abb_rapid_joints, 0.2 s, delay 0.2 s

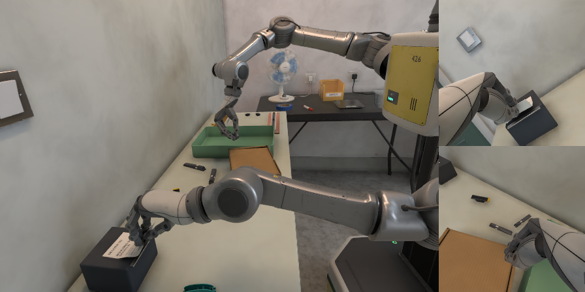R joints 101 48 -108 79 -68 51 -122, 666 -79 917, -39 29 -87, 89 -12 -43, 0, tips 18 44 134, 25 55 136, 6 53 135, -12 55 132. L joints 41 46 -25 75 42 -31 14, 869 405 897, 54 -10 -84, -82 15 -55, 0, tips 17 -43 134, 25 -54 136, 7 -56 136, -11 -52 131. Torso joints 642. Base. Camera 678 844 1257, 5 -93 -38, -100 -2 -9
T_ROB_R: MoveAbsJ [100.9,47.8,-108.2,78.6,-67.6,51.2,-122.3], vmax, fine, tool0;
T_ROB_R: g_MoveTo 0.0;
T_ROB_R: Set_thumb [17.6,44.3,133.6];
T_ROB_R: Set_index [24.6,55.1,135.6];
T_ROB_R: Set_middle [6.1,53.4,135.0];
T_ROB_R: Set_ring [-11.6,55.2,131.6];
T_ROB_L: MoveAbsJ [41.1,45.5,-24.7,75.0,42.1,-30.8,13.7], vmax, fine, tool0;
T_ROB_L: g_MoveTo 0.0;
T_ROB_L: Set_thumb [17.3,-42.7,133.8];
T_ROB_L: Set_index [24.5,-54.0,135.6];
T_ROB_L: Set_middle [6.6,-55.9,135.5];
T_ROB_L: Set_ring [-10.9,-52.1,131.0];
Set_torso [641.6];
Set_base [0.0,0.0,0.0];

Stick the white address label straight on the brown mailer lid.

T_ROB_R: Set_thumb [17.5,46.6,132.8];
T_ROB_R: Set_index [24.2,52.7,134.7];
T_ROB_R: Set_middle [6.8,53.8,134.8];
T_ROB_R: Set_ring [-11.6,55.1,131.6];
T_ROB_L: MoveAbsJ [42.6,47.4,-22.1,82.6,38.8,-38.0,19.5], vmax, fine, tool0;
T_ROB_L: Set_thumb [17.5,-53.0,130.3];
T_ROB_L: Set_index [23.6,-48.3,133.4];
T_ROB_L: Set_middle [5.8,-51.9,133.8];
T_ROB_L: Set_ring [-10.9,-51.6,130.9];
